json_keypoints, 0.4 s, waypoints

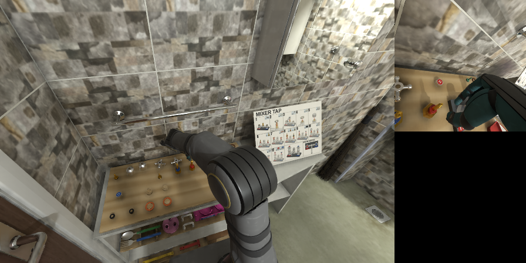R 498 28 128, 0 0 -100, 64 -76 0, 9, tips 13 22 104, 14 50 104, 5 37 62. Camera 22 136 668, 75 -21 -63, -27 -96 0
{"arm": {"points": [497.8, 27.8, 247.8, 488.5, 38.6, 127.8, 506.9, 16.7, 127.8], "thumb": [13.0, 22.2, 104.0], "index": [13.6, 50.4, 104.4], "middle": [5.1, 36.5, 62.0]}}

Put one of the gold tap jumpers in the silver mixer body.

{"arm": {"points": [505.5, 139.4, 219.9, 497.6, 145.3, 99.9, 513.9, 133.8, 99.9], "thumb": [14.0, 34.6, 101.4], "index": [14.7, 41.0, 101.7], "middle": [5.1, 36.5, 60.7]}}
